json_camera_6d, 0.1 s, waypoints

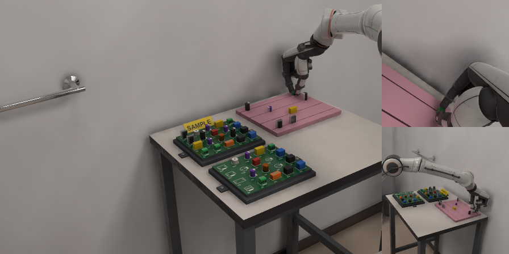R 362 -133 1605, 5 88 48, -49 -39 77, 0, tips 21 53 176, 23 81 177, 9 62 95, -14 58 84, -30 57 76. Base. Camera 654, -8 -89 -44
{"arm": {"position": [0.362, -0.133, 1.605], "rotation": [-0.868, 0.279, -0.412, -0.494, -0.394, 0.775], "gripper": 0.000, "thumb": [0.021, 0.053, 0.176], "index": [0.023, 0.081, 0.177], "middle": [0.009, 0.062, 0.095], "ring": [-0.014, 0.058, 0.084], "little": [-0.030, 0.057, 0.076]}, "base": [0.000, 0.000, 0.000]}

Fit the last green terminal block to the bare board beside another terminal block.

{"arm": {"position": [0.360, -0.148, 1.595], "rotation": [-0.868, 0.278, -0.412, -0.494, -0.394, 0.775], "gripper": 0.000, "thumb": [0.023, 0.068, 0.171], "index": [0.025, 0.066, 0.172], "middle": [0.009, 0.062, 0.091], "ring": [-0.015, 0.059, 0.081], "little": [-0.030, 0.058, 0.074]}, "base": [0.000, 0.000, 0.000]}
